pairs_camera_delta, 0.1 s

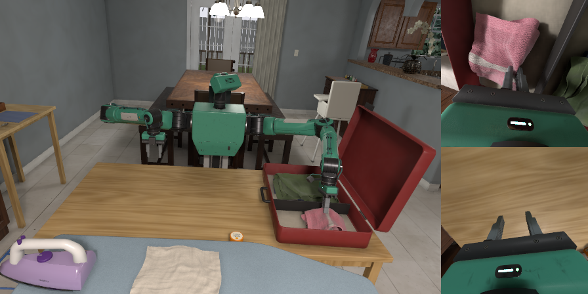R -343 41 1467, -6 91 40, 100 5 3, 48. L 480 290 1296, -7 99 12, 2 -12 99, 8. Base. Camera 1633, 6 -91 -41

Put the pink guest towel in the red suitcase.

R: position x=+0 y=+0 z=+0 | L: position x=-1 y=+7 z=+20 rotation rx=+3.3 ry=+0.3 rz=-0.2 grip=-3 | base forward=+0 left=+0 turn_left=+0.0
